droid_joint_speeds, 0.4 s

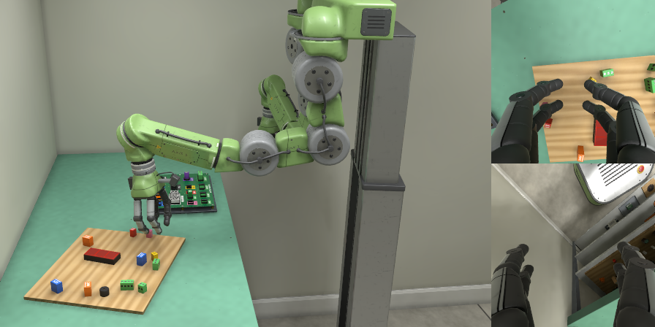R joints 66 -31 41 108 108 161 -18, 189 -438 44, 0 0 -100, 50 87 0, 126, tips 18 -74 147, 18 74 147, -18 74 147, -18 -74 147. L joints 3 -12 79 40 112 154 7, 475 231 90, -16 3 -99, 24 97 -1, 30, tips 18 23 146, 18 -23 147, -18 -23 146, -18 23 146. Torso joints 724. Base. Camera 182 1585 805, 4 -93 -37, -100 -5 2

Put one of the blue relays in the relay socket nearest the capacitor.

[0.01, 0.00, 0.00, 0.00, 0.01, 0.00, -0.01, 0.00, 0.000, 0.000, 0.000, 0.000, 0.000, 0.000, 0.000, 0.000, 0.000, 0.000, 0.000, 0.000, 0.22, 0.42, -0.40, -0.25, 0.05, -0.26, -0.22, 0.76, 0.000, 0.000, 0.000, 0.000, 0.000, 0.000, 0.000, 0.000, 0.000, 0.000, 0.000, 0.000, 0.000, 0.000, 0.000, 0.000]
